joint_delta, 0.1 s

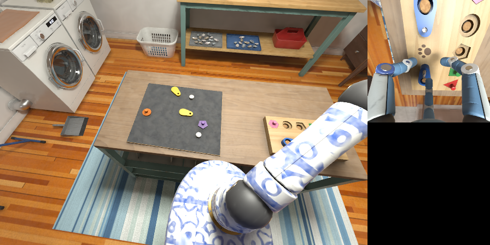R joints 44 49 -14 78 14 55 -34, 405 -439 115, 1 1 -100, 89 -45 0, 55, tips 0 -36 146, 31 18 147, -30 18 146. Torso joints 543. Base. Camera 8 159 777, 52 6 -85, 12 -99 0

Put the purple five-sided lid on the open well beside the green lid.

R451442507613494448512499t500501500i500500500m500500500 B500500500
